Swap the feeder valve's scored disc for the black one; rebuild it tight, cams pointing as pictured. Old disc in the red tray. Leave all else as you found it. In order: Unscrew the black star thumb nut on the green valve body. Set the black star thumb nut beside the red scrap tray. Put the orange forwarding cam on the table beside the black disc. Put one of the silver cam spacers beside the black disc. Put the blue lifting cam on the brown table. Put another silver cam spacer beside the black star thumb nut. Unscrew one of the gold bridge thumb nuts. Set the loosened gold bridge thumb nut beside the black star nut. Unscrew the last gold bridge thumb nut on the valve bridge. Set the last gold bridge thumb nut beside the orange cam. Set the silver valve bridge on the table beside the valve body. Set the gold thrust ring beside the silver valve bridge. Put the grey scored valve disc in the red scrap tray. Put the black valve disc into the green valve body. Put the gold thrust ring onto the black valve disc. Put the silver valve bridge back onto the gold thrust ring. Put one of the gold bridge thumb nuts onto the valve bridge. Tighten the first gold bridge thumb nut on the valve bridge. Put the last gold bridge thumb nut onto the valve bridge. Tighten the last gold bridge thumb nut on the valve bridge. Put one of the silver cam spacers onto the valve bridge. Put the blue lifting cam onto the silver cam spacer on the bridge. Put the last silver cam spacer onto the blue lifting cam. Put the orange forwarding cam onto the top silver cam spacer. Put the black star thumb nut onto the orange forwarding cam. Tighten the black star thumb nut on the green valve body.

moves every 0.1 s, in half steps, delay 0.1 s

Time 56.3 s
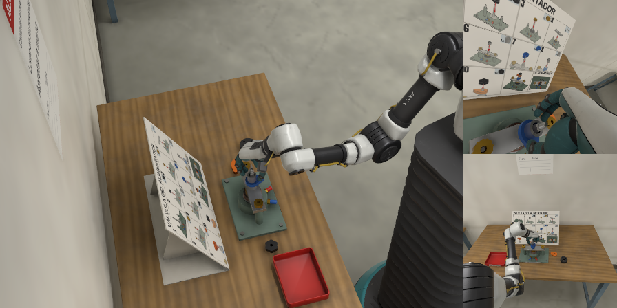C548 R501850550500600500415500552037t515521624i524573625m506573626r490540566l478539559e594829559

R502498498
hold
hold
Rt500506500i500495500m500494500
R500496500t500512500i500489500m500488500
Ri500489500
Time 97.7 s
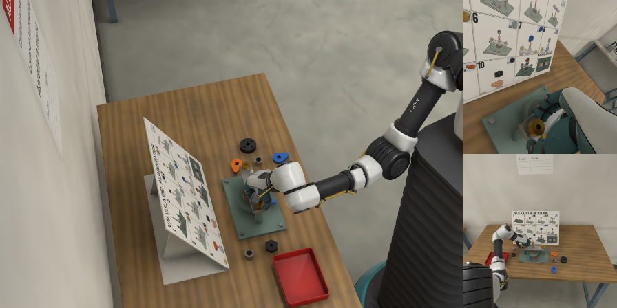C548 R505858531499600499452500588036t515521624i524572625m506572625r490540566l479539559e590820537

R504496499502550498500t500511501i500489501m500488500
R504496499502520498500t500511500i500489500
Rt500504499i500498499m500497499
R504496499500496500500t501512496i499496498m500495497r500500498l500501498
R504496497500470500500t502524491i498491496m499490494r500500497l500500497
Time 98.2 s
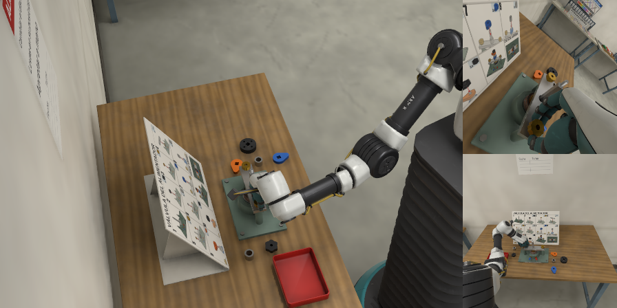C548 R505858531500600500480500598022t515528625i524565625m506564626r490540566l479539559e586816535

R502494498500440500500t503528489i498487496m499487494
R502494500500412500500m499487494r500500497l501500498
R502494500500396502500t502528489i498486496m500485494r500500497l501501498
R502494500500388502500t502527489l501501498
R502494500500386502500r500500497l500500498
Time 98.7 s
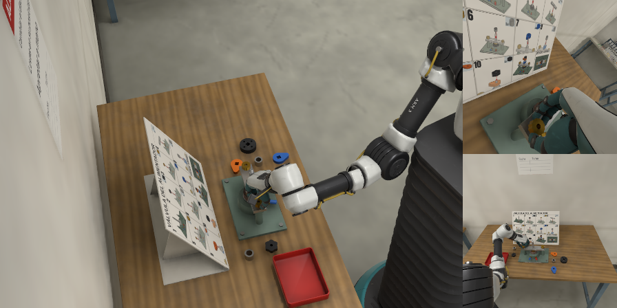C548 R505858531500600500425500567018t516531624i524564625m506564625r490540561l479540555e599828544

R502494500500388500500l500500498
R502494498500388500500
R502494498500386500500r500501497l500501498
R504494497500386500500
R504496497498388500500
